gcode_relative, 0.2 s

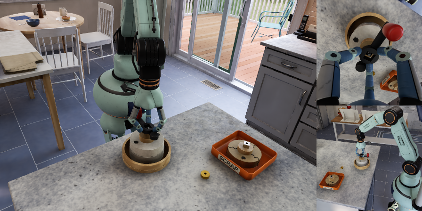R 444 -201 135, -1 0 -100, 10 99 0, 38, tips 0 -28 146, 23 14 147, -23 14 146. Base. Camera 960 -570 617, -66 52 -53, 60 80 5

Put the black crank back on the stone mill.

G91 G1 X0.5 Y0.4 Z-3.5 A0.0 B0.0 C0.2 S22.9
